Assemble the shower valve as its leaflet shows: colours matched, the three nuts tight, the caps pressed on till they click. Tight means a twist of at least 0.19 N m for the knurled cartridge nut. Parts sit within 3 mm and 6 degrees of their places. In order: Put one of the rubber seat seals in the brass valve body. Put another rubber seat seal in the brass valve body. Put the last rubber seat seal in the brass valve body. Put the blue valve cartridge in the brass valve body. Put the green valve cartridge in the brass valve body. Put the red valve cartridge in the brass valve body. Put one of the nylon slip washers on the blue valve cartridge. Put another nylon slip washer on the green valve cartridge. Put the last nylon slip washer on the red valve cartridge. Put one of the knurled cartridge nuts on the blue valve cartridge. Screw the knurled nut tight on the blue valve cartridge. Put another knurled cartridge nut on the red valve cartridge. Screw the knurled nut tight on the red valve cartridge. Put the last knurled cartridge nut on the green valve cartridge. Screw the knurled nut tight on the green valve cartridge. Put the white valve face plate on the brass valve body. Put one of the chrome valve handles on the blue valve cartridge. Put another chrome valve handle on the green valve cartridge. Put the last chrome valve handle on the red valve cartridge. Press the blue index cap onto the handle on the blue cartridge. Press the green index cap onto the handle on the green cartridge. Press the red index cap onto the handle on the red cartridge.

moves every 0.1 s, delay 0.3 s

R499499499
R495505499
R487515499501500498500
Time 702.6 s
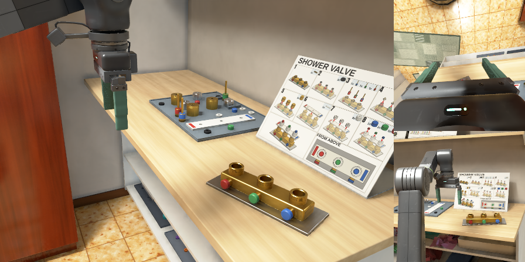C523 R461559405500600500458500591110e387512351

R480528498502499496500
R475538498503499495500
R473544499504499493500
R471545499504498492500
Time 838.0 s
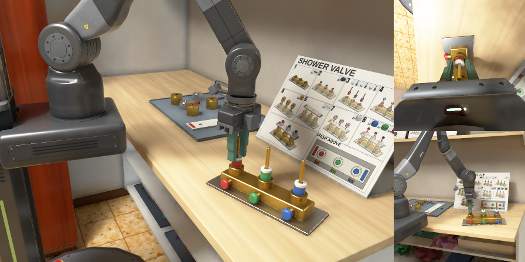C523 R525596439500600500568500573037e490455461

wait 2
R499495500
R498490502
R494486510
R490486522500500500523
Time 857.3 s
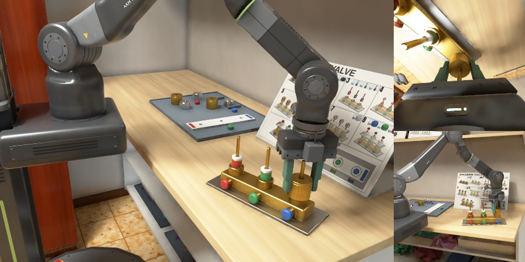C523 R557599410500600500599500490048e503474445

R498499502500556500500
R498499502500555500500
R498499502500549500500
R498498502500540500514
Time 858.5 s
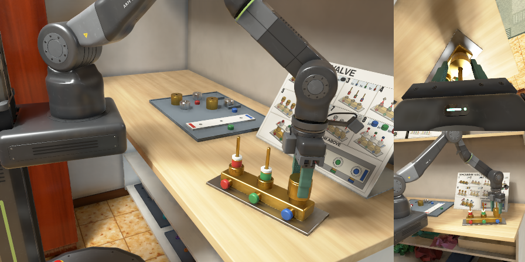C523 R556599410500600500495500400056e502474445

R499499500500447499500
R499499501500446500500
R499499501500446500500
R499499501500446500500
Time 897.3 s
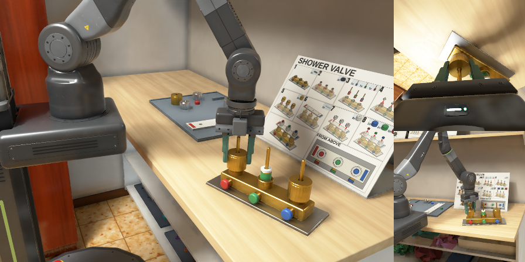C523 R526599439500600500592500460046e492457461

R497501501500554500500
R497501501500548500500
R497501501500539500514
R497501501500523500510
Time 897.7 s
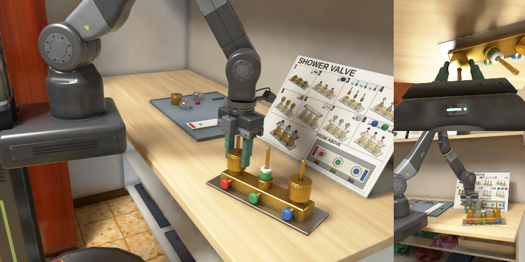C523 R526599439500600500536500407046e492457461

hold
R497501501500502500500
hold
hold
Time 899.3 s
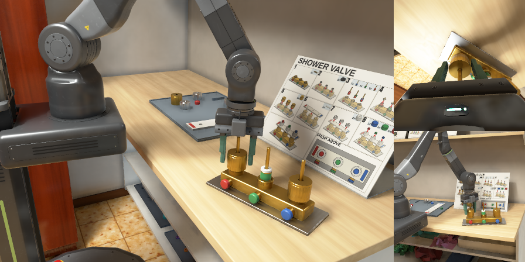C523 R525599439500600500599500517056e492457461

R498499500500445500500
R499499500500446500500
R499499500500446500500
R499499501500446500500
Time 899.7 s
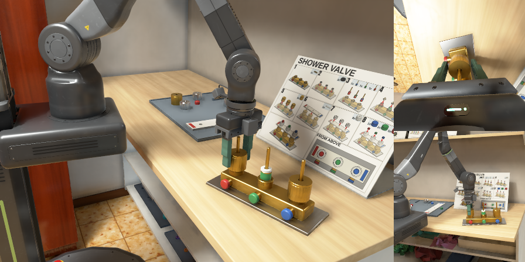C523 R525599439500600500563500577056e492457461

R499499501500446500500
R499499500500445500500
R499499500500445500500
R499499500500446500500
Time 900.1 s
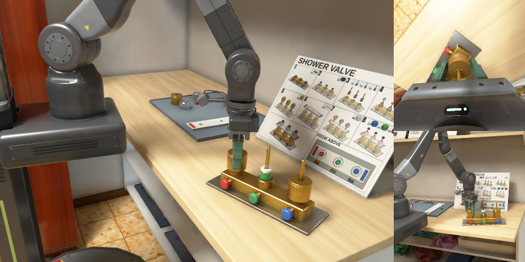C523 R525599439500600500478500597056e492457461

R499499501500446500500
R499499501500446500500
R499499501500446500500
R498499500500445499500
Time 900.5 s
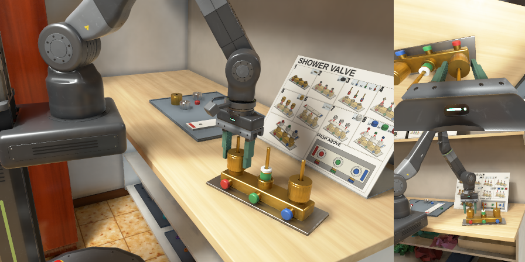C523 R525599439500600500414500550056e492457461

R498500500500445499500
R499499500500446500500
R500499501500446500500
R499499501500446500500
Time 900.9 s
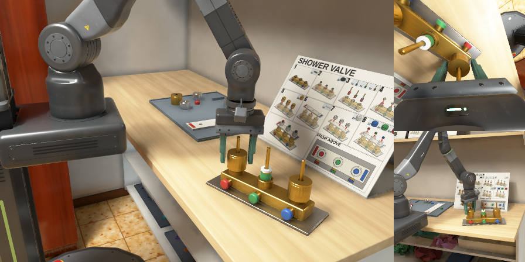C523 R525599439500600500402500481056e492457461

R498499500500449500500
R498499500500468500500
R499499500500489499500
hold
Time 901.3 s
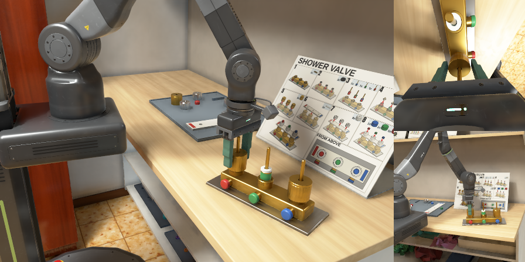C523 R525599439500600500444500417056e492457461

R499499501500500500483
hold
hold
hold
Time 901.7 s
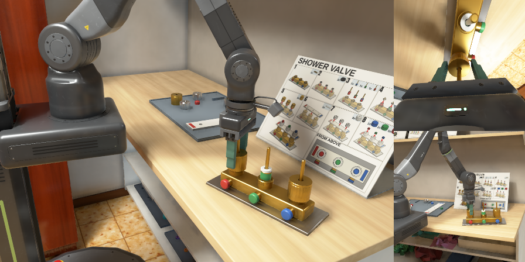C523 R525599439500600500453500412056e491457461

hold
hold
hold
hold
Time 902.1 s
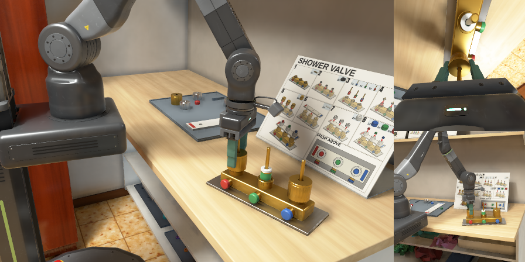C523 R525599439500600500453500412047e492457461

R499500500500523500490
R499500500500546500500
R499500500500555500500
R499500500500556500500
R499500500500556500500
R498500500500556500500
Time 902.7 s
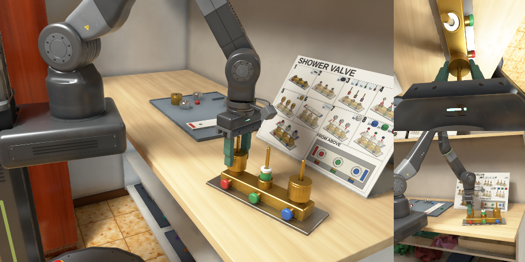C523 R525599439500600500414500449047e492457461

R498500499500556500500
R497500499500556500500
R497500499500556500500
R497500500500556500500
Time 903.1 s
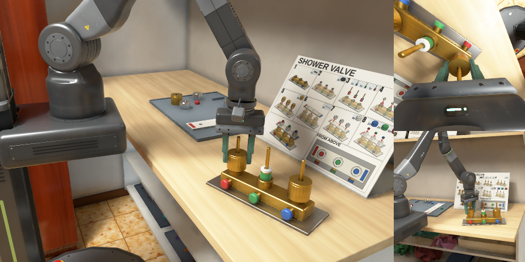C523 R526599439500600500408500539047e492457461

R496500500500556500500
R496500500500555500500
R496500500500555501500
R496500501500556501500
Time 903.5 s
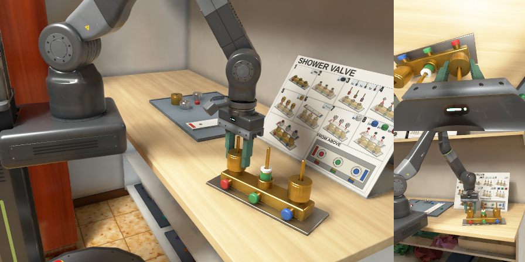C523 R526599439501600500458500591047e492457461

R496500501500556501500
R496500501501556500500
R496500501501556500500
R496500502501556500500
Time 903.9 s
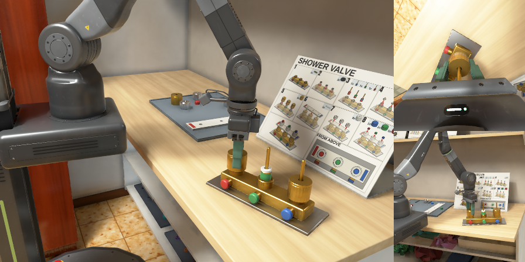C523 R526599439500600500538500592047e492457461

R496500502501556500500
R497500502501556500500
R497500502501556500500
R497500503500556500500
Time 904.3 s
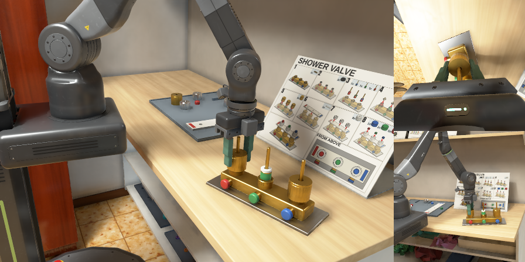C523 R526599438500600500597500523047e492457461

R498500503500556500500
R498500503500555500500
R498500502500555500500
R498500502500555500500
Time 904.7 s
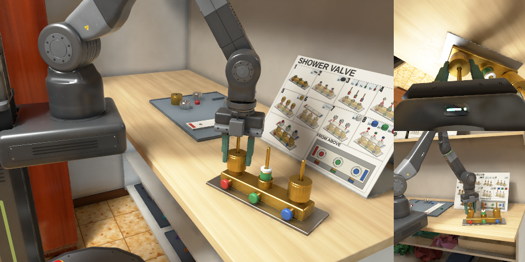C523 R525599438500600500582500443046e492457461

R499500502500548500500
R499500502500538500514
R499500502500522500510
R499500502500508500500
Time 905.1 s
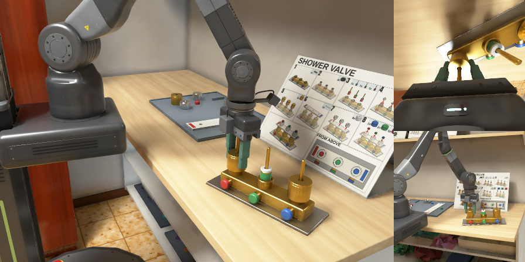C523 R525599439500600500522500402046e492457461

hold
hold
hold
R499499500500496499500
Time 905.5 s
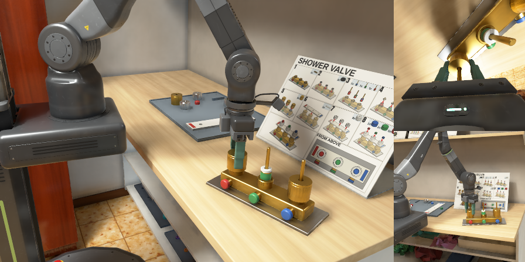C523 R525599439500600500508500400057e492457461

R499499500500477499500
R499499500500457500500
R499499500500448500500
R499499500500446500500
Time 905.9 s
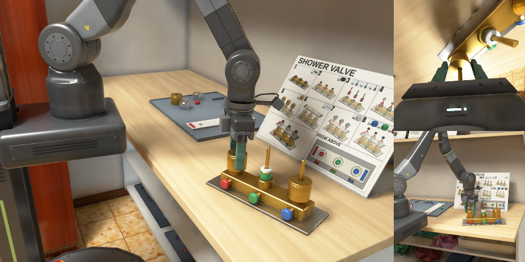C523 R525599439500600500531500405056e492457461

R499499501500446500500
R499499501500445500500
R499499500500445500500
R499499500500446500500
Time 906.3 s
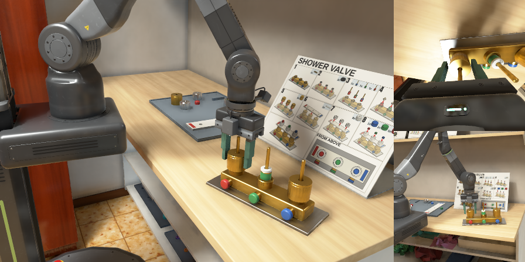C523 R525599439500600500585500448056e492457461

R499499501500446500500
R498499501500446500500
R498499500500446500500
R499499500500445500500
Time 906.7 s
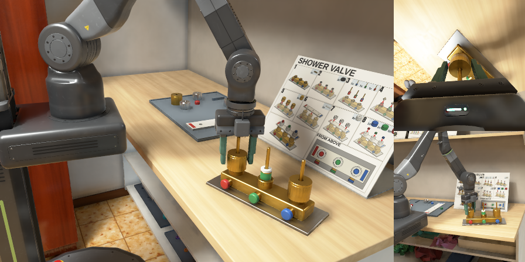C523 R525599439500600500596500527056e492457461

R499500500500445500500
R499500501500446500500
R499499501500446500500
R499499501500445500500
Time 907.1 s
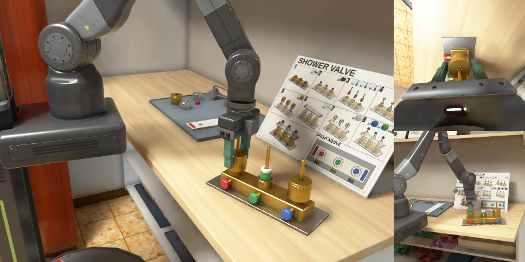C523 R525599439500600500537500593056e492457461

R499499500500446500500
R499499500500446500500
R499499500500446499500
R499499501500445499500
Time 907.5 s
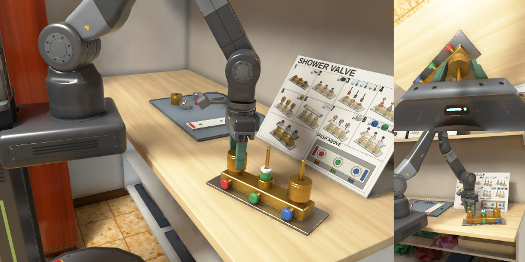C523 R525599439500600500468500595056e492457461

R498499501500445500500
R499499500500446500500
R499499500500446500500
R499500500500446500500
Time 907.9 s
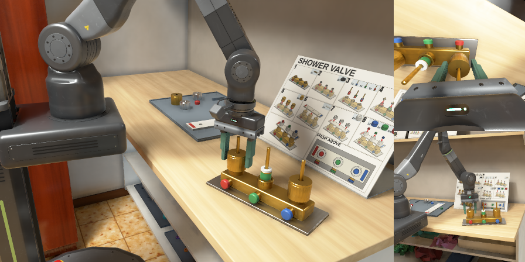C523 R525599439500600500409500541056e492457461

R499500501500445499500
R499499501500445499500
R498498500500446500500
R499499500500450500500
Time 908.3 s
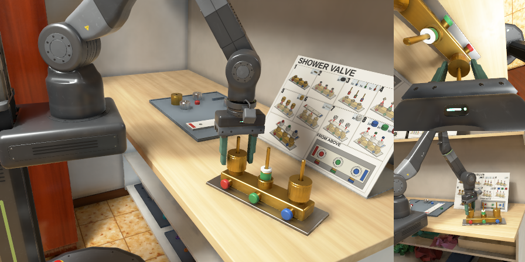C523 R525599439500600501412500452056e492457461

R499499500500468499500
hold
hold
R499500501500500500483
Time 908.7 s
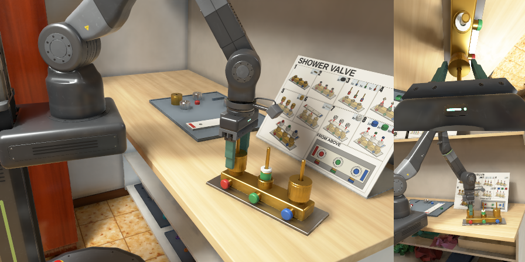C523 R525599439500600500453500412056e492457461

hold
hold
hold
hold
hold
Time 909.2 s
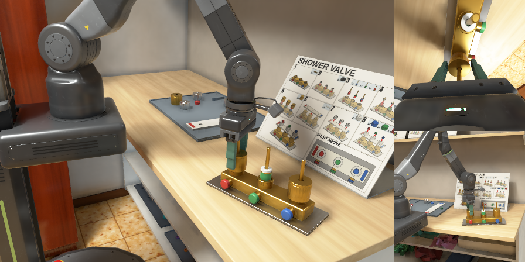C523 R525599439500600500453500412056e492457461

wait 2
R499499500500523500490
R499499500500547500500
R499499500500555500500
R499499500500555500500
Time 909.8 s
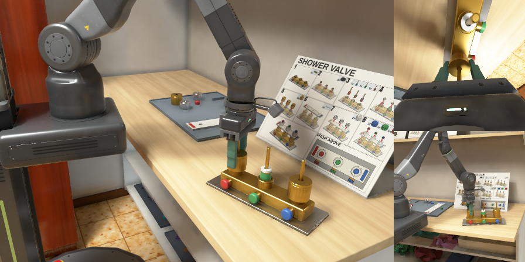C523 R525599439500600500450500413047e492457461

R498499500500556500500
R498499500500556500500
R498499500500556500500
R497499500500556500500
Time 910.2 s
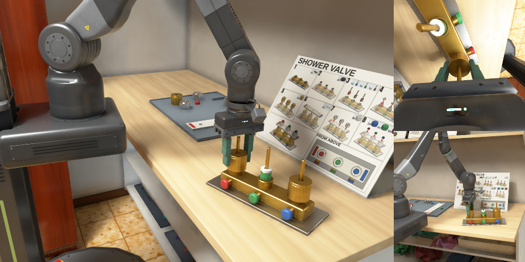C523 R526599439500600500403500477047e492457461

R497499500500556500500
R497499500500556500500
R496499500500556500500
R496499500501556500500
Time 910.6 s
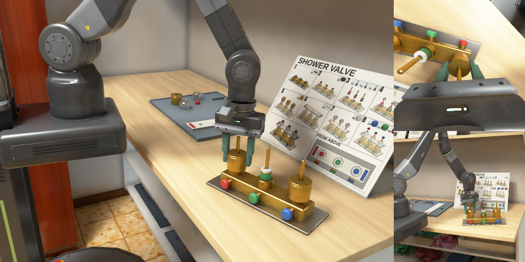C523 R526600439500600500418500557047e492457461

R496499500501556500500
R496499501501556501500
R496499501501556501500
R496499501501556501500
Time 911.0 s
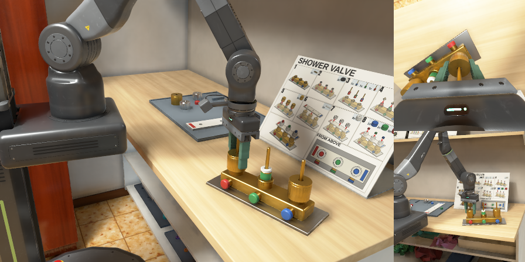C523 R526600439501600500487500599047e492457461

R496499501501556500500
R496499502501556500500
R496499502501556500500
R497499502501555500500
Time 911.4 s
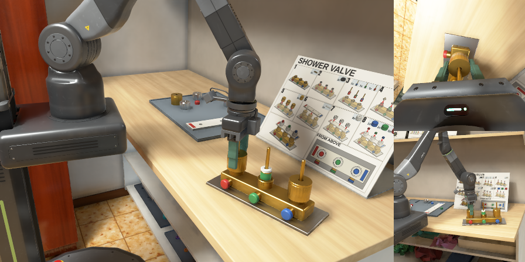C523 R526600439500600500565500576047e492457461

R497499502501555500500
R497499502500556500500
R498499502500556500500
R498499502500556500500
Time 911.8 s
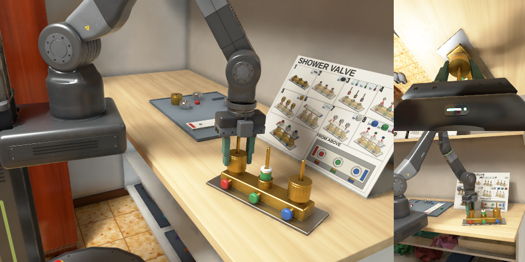C523 R526600438500600500600500503047e492457461

R498499502500556500500
R498499502500555500500
R499499502500548500500
R499499502500538500514
